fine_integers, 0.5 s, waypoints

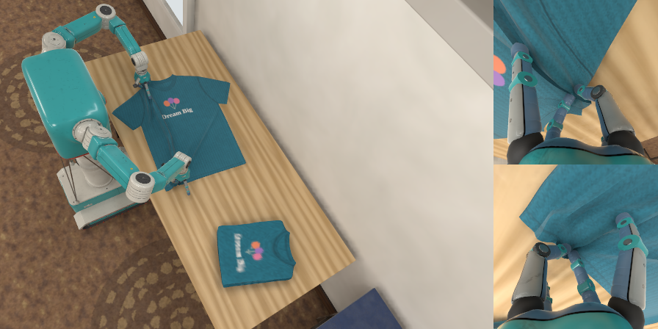R 344 -475 22, 0 0 -100, 100 0 0, 0, tips 0 -19 122, 76 0 122, 0 -6 122, -83 0 119. L 401 122 49, 0 -1 -100, -100 0 0, 2, tips 0 6 123, 84 0 118, 0 -10 122, -75 0 121. Base. Camera 9 -1159 1691, 36 32 -88, 85 -50 16
34364,-47463,2163,-22170,-22219,-34,0,0,-1880,12217,7553,0,12167,0,-612,12247,-8278,0,11897,40082,12205,4922,22214,-22154,161,194,0,569,12264,8362,0,11845,0,-965,12244,-7550,0,12146,0,0,0

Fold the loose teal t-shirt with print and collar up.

34264,-47505,2057,-22195,-22211,-15,3270,0,-2240,12373,9444,0,10992,0,2384,12280,-9660,0,10903,40076,12218,4918,22215,-22152,155,0,0,-1070,11240,8466,0,11806,0,1448,10681,-7514,0,12162,-9,0,0
